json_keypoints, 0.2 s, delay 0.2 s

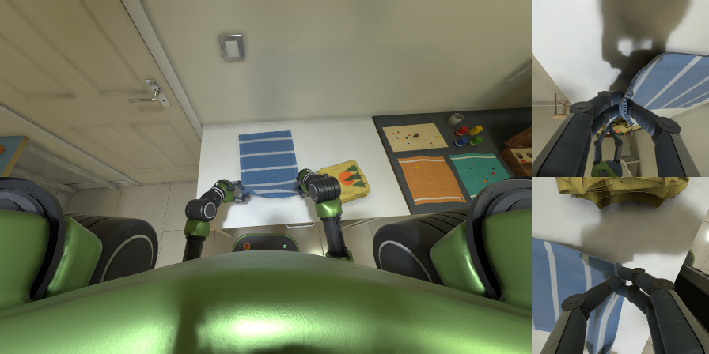R 356 -156 867, 5 0 -100, -94 -34 -5, 0, tips 0 -7 144, 12 5 146, -12 -2 144. L 341 90 866, 21 -58 -79, 98 16 14, 0, tips 0 9 145, 12 -4 148, -12 -5 147. Base. Head 0 66. Camera 90 0 1602, 41 0 -91, 0 -100 0
{"right": {"points": [349.1, -155.8, 986.4, 365.0, -152.3, 867.1, 346.3, -159.2, 866.1], "thumb": [0.0, -6.8, 144.5], "index": [11.5, 5.3, 146.5], "middle": [-11.5, -2.4, 143.5]}, "left": {"points": [316.0, 159.9, 960.9, 350.5, 91.9, 867.7, 330.9, 88.7, 865.0], "thumb": [0.0, 8.9, 145.3], "index": [11.5, -3.5, 147.5], "middle": [-11.5, -5.3, 147.3]}, "base": [0.0, 0.0, 0.000], "head": [-0.001, 1.152]}

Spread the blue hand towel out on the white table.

{"right": {"points": [350.0, -156.7, 985.2, 366.0, -153.3, 865.9, 347.2, -160.1, 864.9], "thumb": [0.0, 18.1, 129.2], "index": [11.5, -16.6, 134.7], "middle": [-11.5, -15.6, 135.6]}, "left": {"points": [315.9, 159.8, 960.9, 350.4, 91.8, 867.7, 330.7, 88.6, 864.9], "thumb": [0.0, -18.1, 129.3], "index": [11.5, 20.1, 134.0], "middle": [-11.5, 17.5, 134.8]}}
